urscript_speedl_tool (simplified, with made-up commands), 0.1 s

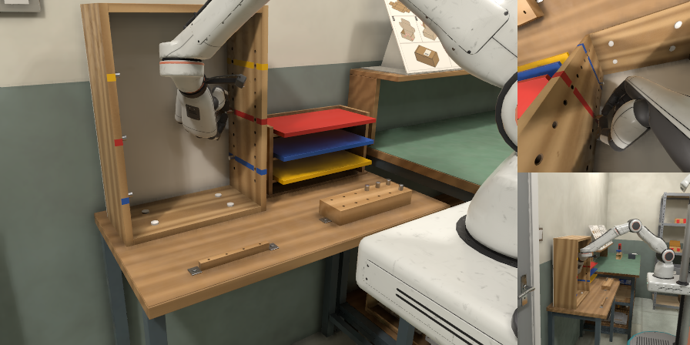R -86 242 1122, 30 7 95, -23 97 0, 0, tips 24 54 155, 26 80 157, 10 62 95, -14 59 85, -30 58 77. Base. Camera 480, 0 35 94, 100 0 0

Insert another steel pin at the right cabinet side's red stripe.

speedl(in_tool([0.018, 0.000, 0.020, 0.00, 0.00, 0.00]), a=5)
rq_move(255)
set_thumb([0.000, 0.000, 0.000])
set_index([0.000, 0.000, 0.000])
set_middle([0.000, 0.000, -0.011])
set_ring([0.000, 0.000, 0.000])
set_little([0.000, 0.000, 0.000])
set_base([0.000, 0.002, 0.01])
